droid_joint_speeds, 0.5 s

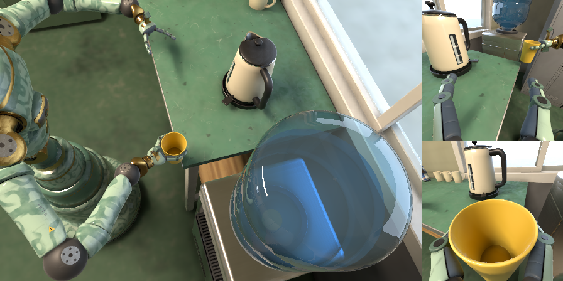R joints 62 71 -88 124 145 32 18, 440 -163 976, 90 41 -18, 41 -91 -1, 61, tips 0 -36 96, 0 35 97. L joints 48 60 -49 88 -33 46 -173, 474 178 1012, 42 -89 -17, -91 -42 0, 83, tips 0 50 96, 0 -49 97. Torso joints 390. Camera 370 -518 1820, 18 37 -91, 96 -28 8

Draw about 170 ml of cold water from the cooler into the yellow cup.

[-0.40, 0.37, 0.04, -0.14, -0.70, 0.19, 0.75, 0.45, 0.000, 0.000, 0.000, 0.000, 0.000, 0.000, 0.00, 0.00, 0.00, -0.01, 0.00, 0.00, 0.00, 0.00, 0.000, 0.000, 0.000, 0.000, 0.000, 0.000, 0.000]
